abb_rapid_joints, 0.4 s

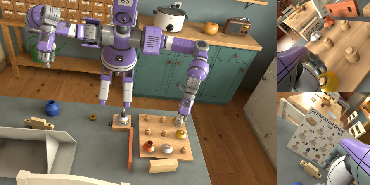R joints 151 78 -83 116 -94 92 -137, 458 -329 306, 0 0 -100, 100 -9 0, 23, tips 15 21 124, 16 73 125, 6 44 74, -10 40 66. L joints -39 98 55 106 85 -37 6, 509 363 39, 0 -1 -100, -94 34 -1, 54, tips 15 -12 124, 24 -82 126, 6 -81 125, -10 -40 66. Torso joints 362. Base. Camera 1346 -18 888, -77 12 -62, 3 99 14
T_ROB_R: MoveAbsJ [150.9,77.6,-83.3,116.4,-94.0,92.4,-137.4], vmax, fine, tool0;
T_ROB_R: g_MoveTo 22.6;
T_ROB_R: Set_thumb [14.9,20.7,124.2];
T_ROB_R: Set_index [15.6,72.9,125.2];
T_ROB_R: Set_middle [6.5,43.6,74.3];
T_ROB_R: Set_ring [-9.9,40.1,66.0];
T_ROB_L: MoveAbsJ [-38.8,98.5,54.7,105.8,85.2,-37.0,5.7], vmax, fine, tool0;
T_ROB_L: g_MoveTo 54.4;
T_ROB_L: Set_thumb [15.3,-12.2,124.3];
T_ROB_L: Set_index [23.8,-82.0,125.6];
T_ROB_L: Set_middle [6.2,-81.2,125.3];
T_ROB_L: Set_ring [-9.9,-40.3,65.8];
Set_torso [361.9];
Set_base [0.0,0.0,0.0];

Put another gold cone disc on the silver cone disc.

T_ROB_R: g_MoveTo 22.7;
T_ROB_R: Set_thumb [15.1,20.7,124.2];
T_ROB_R: Set_index [15.5,72.4,125.1];
T_ROB_R: Set_middle [5.7,43.8,73.8];
T_ROB_R: Set_ring [-9.9,40.1,66.1];
T_ROB_L: MoveAbsJ [-36.2,97.9,55.8,106.9,85.9,-40.6,6.0], vmax, fine, tool0;
T_ROB_L: g_MoveTo 50.7;
T_ROB_L: Set_thumb [15.3,-13.9,124.3];
T_ROB_L: Set_index [23.8,-82.1,125.1];
T_ROB_L: Set_middle [6.2,-79.9,125.3];
T_ROB_L: Set_ring [-9.9,-40.3,63.3];
Set_base [0.0,-0.1,0.0];
